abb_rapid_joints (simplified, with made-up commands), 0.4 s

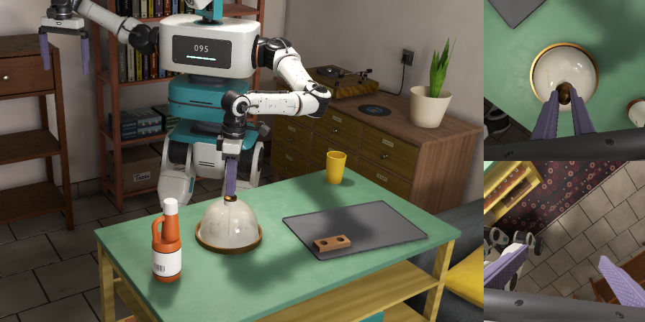R joints 30 111 -4 117 -60 105 -155, 278 -425 375, 0 0 -100, 0 -100 0, 128. L joints 74 35 -70 82 76 -99 -39, 535 212 158, 0 0 -100, 99 13 0, 20. Torso joints 335. Base. Camera 1951 534 914, -89 -19 -42, -23 97 5
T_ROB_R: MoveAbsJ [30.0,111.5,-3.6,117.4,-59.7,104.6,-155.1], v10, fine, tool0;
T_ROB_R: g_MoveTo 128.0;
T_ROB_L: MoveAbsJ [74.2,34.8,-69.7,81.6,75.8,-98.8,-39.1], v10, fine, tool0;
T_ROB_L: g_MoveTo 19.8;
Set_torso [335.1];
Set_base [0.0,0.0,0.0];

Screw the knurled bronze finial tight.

T_ROB_R: MoveAbsJ [29.2,111.6,-3.0,117.3,-59.6,104.5,-155.0], v10, fine, tool0;
T_ROB_L: MoveAbsJ [74.4,34.8,-70.7,81.2,76.1,-98.0,-67.5], v10, fine, tool0;
T_ROB_L: g_MoveTo 0.3;
